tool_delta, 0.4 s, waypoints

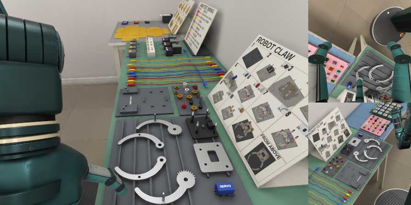R -129 296 112, 0 100 0, -12 0 99, 148, tips 0 -84 153, 73 42 153, -73 42 153. Base. Camera 446, -1 58 81, 100 2 0

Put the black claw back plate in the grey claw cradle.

R500501500500500499500i500500500 B500500621
